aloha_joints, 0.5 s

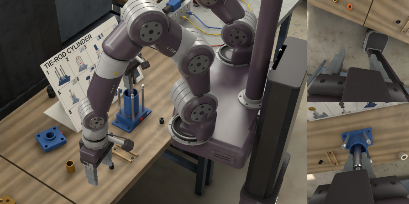R joints -12 39 23 100 0 19 21, 423 -109 186, -1 0 -100, -15 -99 1, 22. L joints 46 6 27 124 1 23 -46, 252 381 300, 0 -1 -100, 1 -100 1, 66. Torso joints 885. Base. Camera -247 1064 1321, 32 -66 -67, -90 -44 0
[0.796, 0.109, 0.471, 2.166, 0.021, 0.397, -0.810, 0.70, -0.215, 0.674, 0.408, 1.744, 0.000, 0.327, 0.371, 0.23, 0.885, 0.000, 0.000, 0.000]

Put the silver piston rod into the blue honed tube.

[0.795, 0.110, 0.471, 2.164, 0.020, 0.398, -0.808, 0.70, -0.212, 0.684, 0.413, 1.739, 0.004, 0.310, 0.363, 0.38, 0.886, 0.000, 0.000, 0.000]
